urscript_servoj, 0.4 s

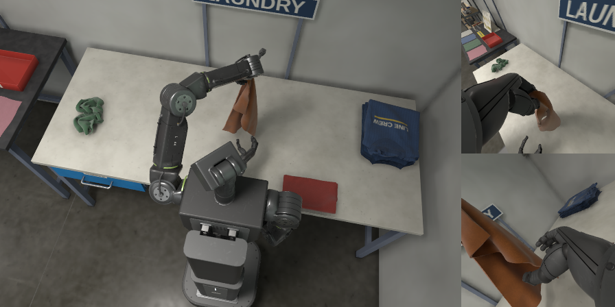R joints -4 4 -46 104 -82 -62 167, 474 -19 1030, 92 38 -7, 39 -92 0, 55, tips 12 5 104, 18 73 105, 3 73 105, -11 74 102, -23 75 92. L joints 139 1 -129 75 117 -74 139, 591 6 1342, 33 -38 -86, -33 -90 28, 0, tips 11 -49 98, 18 -46 105, 3 -44 104, -11 -41 102, -24 -42 92. Torso joints 865. Base. Camera -332 -62 2467, 45 6 -89, 17 -98 2
servoj([-0.0655, 0.0726, -0.8090, 1.8165, -1.4308, -1.0782, 2.9072]) # right
rq_move(80) # right
set_thumb([0.012, 0.005, 0.104]) # right
set_index([0.018, 0.073, 0.105]) # right
set_middle([0.003, 0.073, 0.105]) # right
set_ring([-0.011, 0.074, 0.102]) # right
set_little([-0.023, 0.075, 0.092]) # right
servoj([2.4327, 0.0229, -2.2532, 1.3034, 2.0353, -1.2923, 2.4181]) # left
rq_move(255) # left
set_thumb([0.011, -0.049, 0.098]) # left
set_index([0.018, -0.046, 0.105]) # left
set_middle([0.003, -0.044, 0.104]) # left
set_ring([-0.011, -0.041, 0.102]) # left
set_little([-0.024, -0.042, 0.092]) # left
set_torso([0.865])
set_base([0.000, 0.000, 0.0000])

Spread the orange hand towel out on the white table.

servoj([-0.0649, 0.0721, -0.8092, 1.8154, -1.4313, -1.0784, 2.9076]) # right
rq_move(78) # right
set_thumb([0.013, 0.006, 0.104]) # right
set_ring([-0.010, 0.073, 0.102]) # right
servoj([2.4325, 0.0241, -2.2527, 1.3031, 2.0353, -1.2918, 2.4156]) # left
set_thumb([0.016, -0.060, 0.091]) # left
set_index([0.016, -0.031, 0.098]) # left
set_middle([0.004, -0.038, 0.101]) # left
set_base([0.000, 0.000, -0.0001])
